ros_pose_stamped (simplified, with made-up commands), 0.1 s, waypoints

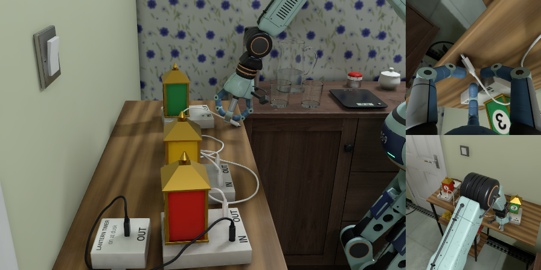R 553 -54 20, 30 -7 -95, 91 31 26, 28, tips 0 -22 132, 19 11 133, -19 11 132. Base. Camera 656 1149 493, -2 -92 -40, -100 2 1
pose: {position: {x: 0.5533, y: -0.0537, z: 0.0200}, orientation: {x: 0.586, y: 0.796, z: 0.062, w: 0.141}}
gripper: {position: 0.0284}
thumb: {thumb_x: 0.0000, thumb_y: -0.0221, thumb_z: 0.1323}
index: {index_x: 0.0193, index_y: 0.0111, index_z: 0.1327}
middle: {middle_x: -0.0191, middle_y: 0.0113, middle_z: 0.1323}
base: {forward: 0.0000, left: 0.0000, turn_left: 0.000}

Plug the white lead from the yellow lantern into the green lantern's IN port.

pose: {position: {x: 0.5545, y: -0.0533, z: 0.0162}, orientation: {x: 0.586, y: 0.795, z: 0.063, w: 0.142}}
gripper: {position: 0.0295}
thumb: {thumb_x: 0.0000, thumb_y: -0.0230, thumb_z: 0.1331}
index: {index_x: 0.0191, index_y: 0.0106, index_z: 0.1322}
middle: {middle_x: -0.0194, middle_y: 0.0124, middle_z: 0.1324}
base: {forward: 0.0008, left: 0.0000, turn_left: 0.000}
